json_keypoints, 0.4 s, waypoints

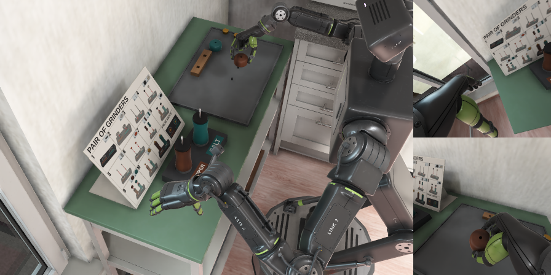R 439 -381 908, 6 52 -85, 99 -11 0, 32, tips 15 15 124, 15 79 125, 6 45 63, -10 43 56, -22 42 51. L 475 368 1025, 0 0 -100, -100 0 0, 96, tips 15 12 123, 21 -106 124, 4 -106 125, -13 -107 122, -28 -104 102. Base. Camera 260 935 2085, 15 -60 -78, -97 -23 0
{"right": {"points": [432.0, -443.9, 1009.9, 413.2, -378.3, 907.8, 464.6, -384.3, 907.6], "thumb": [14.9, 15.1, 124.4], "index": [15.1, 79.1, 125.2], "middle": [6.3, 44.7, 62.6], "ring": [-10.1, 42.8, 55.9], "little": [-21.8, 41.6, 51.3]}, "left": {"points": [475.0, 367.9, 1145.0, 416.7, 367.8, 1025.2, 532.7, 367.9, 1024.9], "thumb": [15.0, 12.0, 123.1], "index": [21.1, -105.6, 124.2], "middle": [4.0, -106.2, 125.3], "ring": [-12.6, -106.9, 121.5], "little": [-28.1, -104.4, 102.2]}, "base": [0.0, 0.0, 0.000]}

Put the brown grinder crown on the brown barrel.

{"right": {"points": [462.2, -352.5, 1042.2, 442.5, -289.4, 940.4, 478.9, -288.5, 940.4], "thumb": [15.2, 27.4, 123.2], "index": [16.0, 67.2, 124.1], "middle": [6.3, 44.7, 62.5], "ring": [-10.3, 42.8, 55.8], "little": [-21.4, 41.6, 51.2]}, "left": {"points": [475.5, 368.3, 1144.7, 417.2, 368.0, 1024.8, 533.2, 368.1, 1024.6]}, "base": [0.0, -0.1, 0.000]}
